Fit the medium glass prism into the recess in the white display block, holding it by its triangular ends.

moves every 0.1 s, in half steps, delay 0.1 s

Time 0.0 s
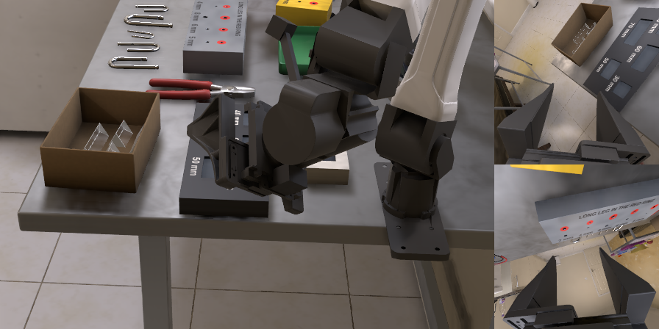C532 R492615607429567479523493403075 L486616440432563538573555541075

hold
L497500499497504499500
L486496505489516495500
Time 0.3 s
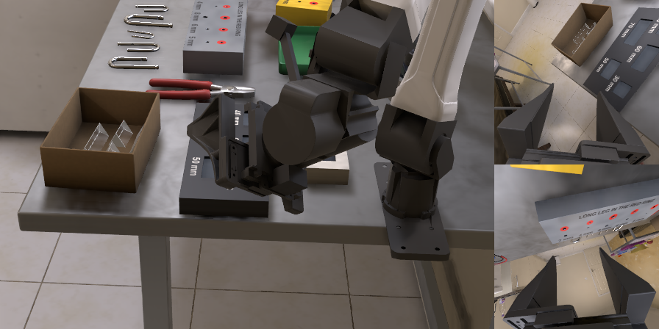C532 R492615607429567479523493403075 L486616440432563538573555541075

L465492512473540489500
L438490526454568486500
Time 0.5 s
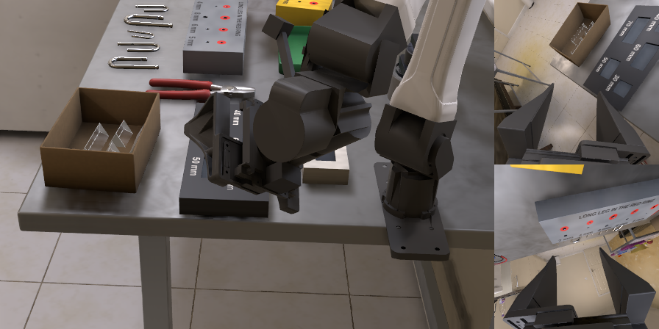C532 R492615607429567479523493403075 L485615441436566540577554533075

L418494547438596484500
L410502574429618486500
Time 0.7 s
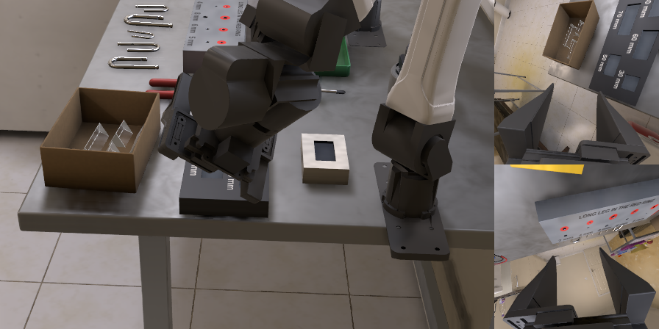C532 R492615607429567479523493403075 L478614444450576542584554502075

L409512604423634487500
L419520626426640491500
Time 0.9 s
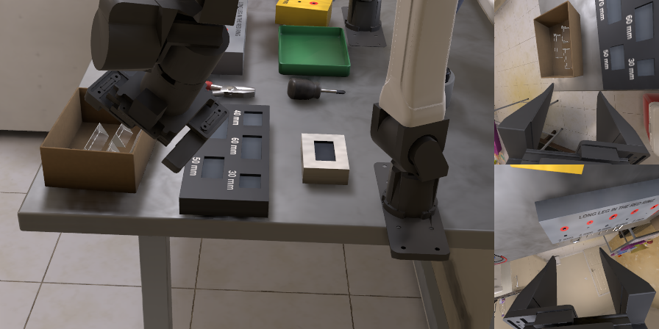C532 R492615607429567479523493403075 L468614451471588538577545454075

L441524640432636493500
L465524633441622495500
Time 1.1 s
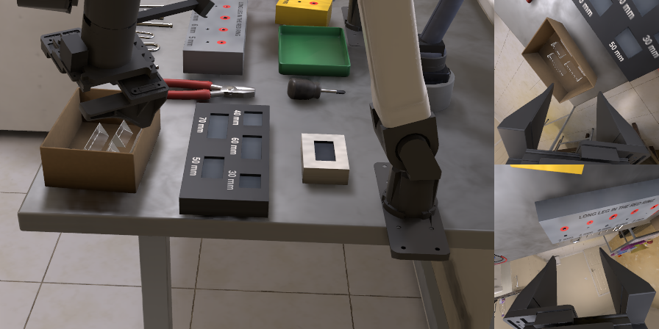C532 R492615607429567479523493403075 L459616464487596524545528415075

L488520610453594496500
L498514574469562497500
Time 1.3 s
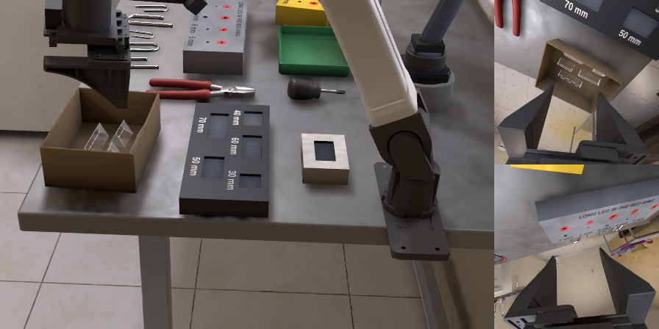C532 R492615607429567479523493403075 L456617476494599509509510401075

L502508535
hold
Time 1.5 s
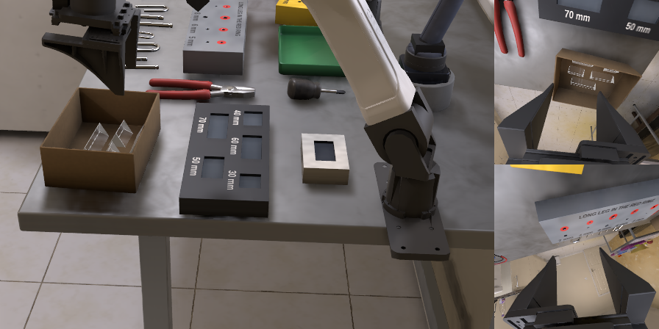C532 R492615607429567479523493403075 L456618483495600502491502400075

L498504497496502498500
L498506497
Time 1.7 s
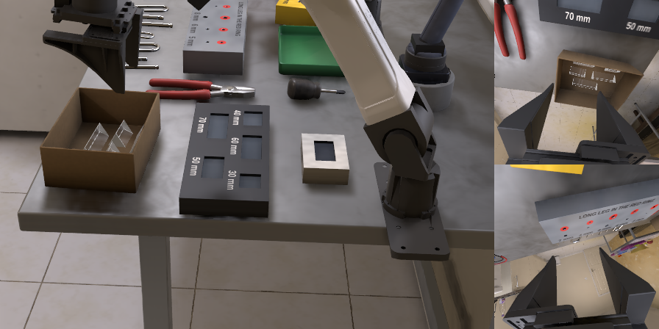C532 R492615607429567479523493403075 L456618484496600502490501400075

L499506496497502499494
L502510489497500499500
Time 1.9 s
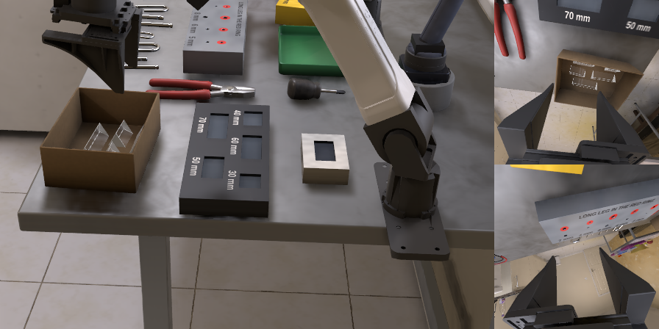C532 R492615607429567478523493403075 L456618484495600502490501401073

L505520482496498501494
L511538480494498499493
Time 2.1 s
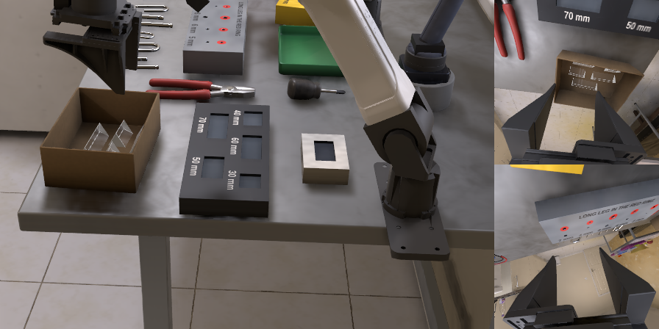C532 R492615607429567479523493403075 L456620483496600501490501400064

L514548478494498499500
L512554482496500501500
